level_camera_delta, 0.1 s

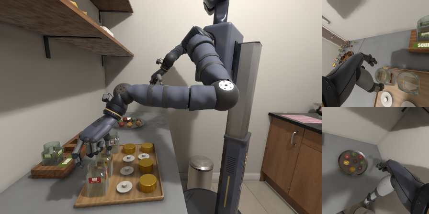R -31 90 1047, 0 100 0, -78 0 63, 96, tips 15 -12 123, 21 106 124, 4 106 125, -13 107 122, -28 104 102. L -202 260 411, 0 100 0, 69 0 72, 67, tips 15 -6 124, 24 -88 125, 7 -88 125, -10 -40 66, -21 -39 60. Base. Camera 395, 1 22 98, 100 -2 0

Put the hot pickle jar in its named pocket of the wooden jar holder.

R500500500 L500505500500500500499t500500500i500500500m500500500r500500499l499500500 B500500500
